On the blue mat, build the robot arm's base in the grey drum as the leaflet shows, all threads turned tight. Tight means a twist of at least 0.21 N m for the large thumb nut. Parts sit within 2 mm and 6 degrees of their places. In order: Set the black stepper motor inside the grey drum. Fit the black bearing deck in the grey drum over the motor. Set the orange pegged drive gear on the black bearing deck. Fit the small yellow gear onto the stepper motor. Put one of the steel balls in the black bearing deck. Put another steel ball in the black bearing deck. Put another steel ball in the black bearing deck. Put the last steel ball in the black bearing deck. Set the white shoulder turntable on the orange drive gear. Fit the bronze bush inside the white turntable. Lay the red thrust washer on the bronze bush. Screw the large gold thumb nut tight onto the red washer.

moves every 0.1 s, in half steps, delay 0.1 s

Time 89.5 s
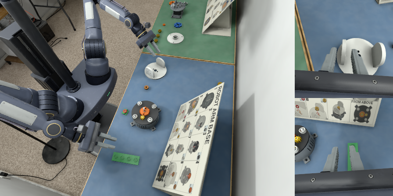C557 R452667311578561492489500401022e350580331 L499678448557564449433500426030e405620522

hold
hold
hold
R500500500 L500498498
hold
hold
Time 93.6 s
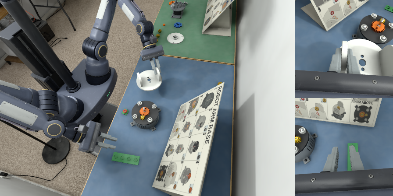C557 R453668311578562492489500401022e350579331 L499665397521564426404500472010e445608506

L481468396500536500500e593522443
L481480396498534500500e594528435
L481490392498536500500e596536422
L481498392500536500500e590540413
L480500398500534498500e579542409
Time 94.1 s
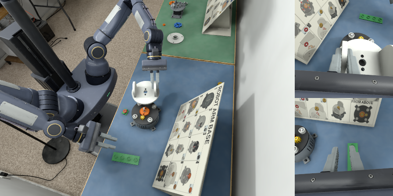C557 R453668310578562492489500401022e350579331 L495660369495564423400499506010e470615490

L482504410498530498500e566542413
L486510431498522500500e546536429
L491510459500514500500e528524454
L495506483500506500500
L499502496
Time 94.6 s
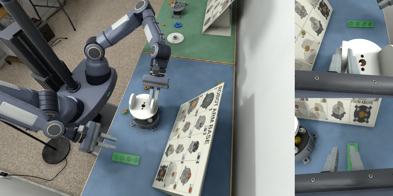C557 R453668310578562492489500401022e350580331 L492662351479564426404500527010e485624471

hold
hold
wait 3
L496498503
hold
L498496502
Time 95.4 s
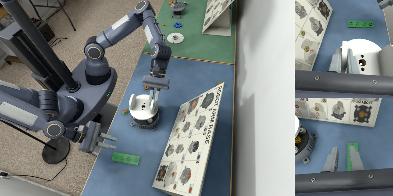C557 R453668310578562492489500401022e350579331 L492663350479564426404500527010e485625470

hold
hold
L498502500
L498508500
L496518501498502500500
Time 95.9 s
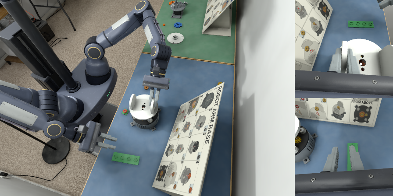C557 R453668310578562492489500401022e350579331 L492663350479564426404500527010e485624470

L496526503
L498524502
L498518502
L498508502
hold
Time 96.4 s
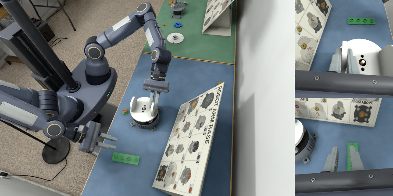C557 R453668310578562492489500401022e350579331 L491669351479563426404500528010e486627470

L498498500
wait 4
L498500502
L498502502502500500500
L498504500
L498504500
L498506500
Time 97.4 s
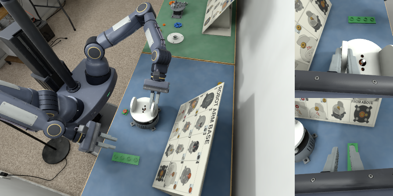C557 R453668310578562492489500401022e350579331 L492670351479564426404500528010e486627470

L498506502
L498504500
hold
L498500500
hold
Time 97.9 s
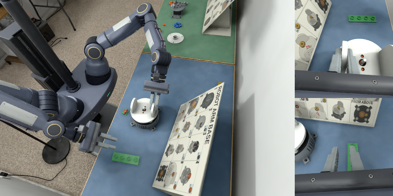C557 R453668310578562492489500401022e350579331 L492672350479564426404500528010e487628470

hold
hold
L498498502500500500510
L498498500500500500508
L498498500
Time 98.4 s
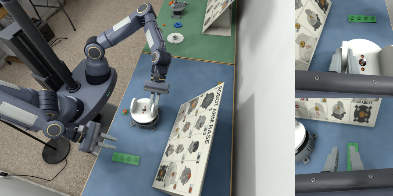C557 R453668310578562492489500401022e350579331 L492672351479564426404500527010e487628470

hold
hold
hold
hold
hold
L498492502
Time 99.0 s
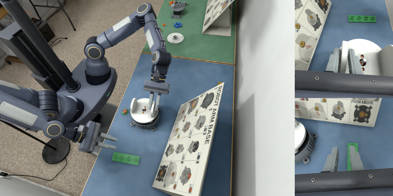C557 R453668310578562492489500401022e350579331 L492672350479564426404500527018e487628470

L499484504e499500504
L501474508e497496505
L500468512500498500503e492488510
L498466523500494500500
L494472538500490500511
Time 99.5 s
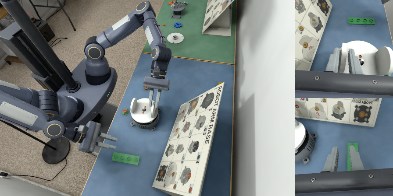C557 R453668310578562492489500401022e350579331 L492666352480564426404500526018e486626471

L490484561500480500500
L486498582500472500511e435456583
L483508597500468500500e419456592
L482516603500470500503e408458587
L478528603500476500500e411474583
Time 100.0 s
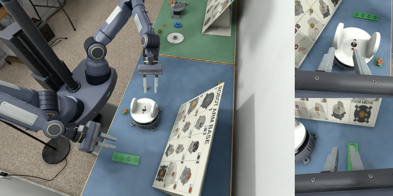C557 R453668310578562492489500401022e350580331 L489665372497564423400500504040e471616489

L476538596500484500500e426500574
L480548591500492500500e438526574
L478556591e442546575
L479556585e447554570
L479550577e448552560
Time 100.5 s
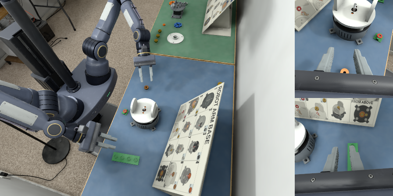C557 R453668310578562492489500401022e350580331 L483677397505564423400500493040e451617510

L484540560e457542544
L490524536e470524528
L493510518e486510511
Le494504503
hold
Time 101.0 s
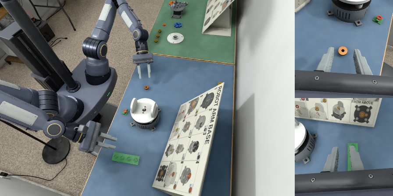C557 R453668311578562492489500401022e350579331 L480684409505564423400500494040e441627520

hold
hold
hold
L500500498
hold
hold
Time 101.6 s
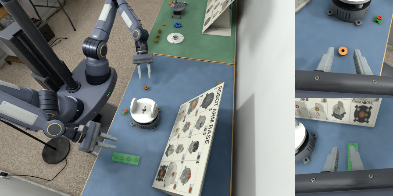C557 R453668311578562492489500401022e350580331 L481684408505564423400500494040e441627520

L498500500
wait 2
L499508492
L499522482
L499536472
L501542469
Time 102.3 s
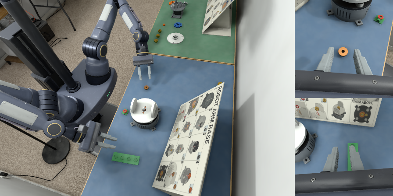C557 R453668311578562492489500401022e350580331 L481687407505564423400500494040e444626518

L500538476
L499528484
L498518490
L499512494
hold
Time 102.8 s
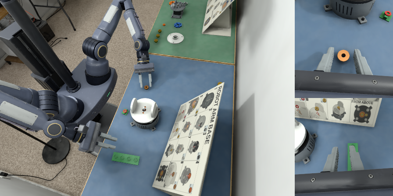C557 R453668311578562492489500401022e350580331 L481696401505564423400500494040e454626513

hold
hold
L498498500500500500460
Le500502502
hold
hold
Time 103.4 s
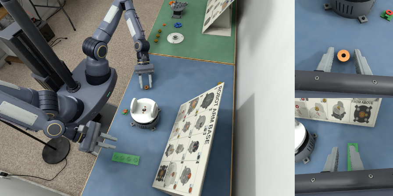C557 R453668310578562492489500401022e350579331 L481696401505564423400500494034e454627513

hold
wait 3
L498490498
L499480492
L497462474502502500500e509476482
L498444452500506500500
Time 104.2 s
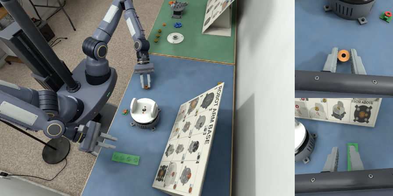C557 R453668311578562492489500401022e350579331 L481695400505564423400500494024e454625512

L496432432500508498500
L495430418500510498500
L496428409500510500500
L495434405498510500500e546472427
L495448403498510500500e549482422
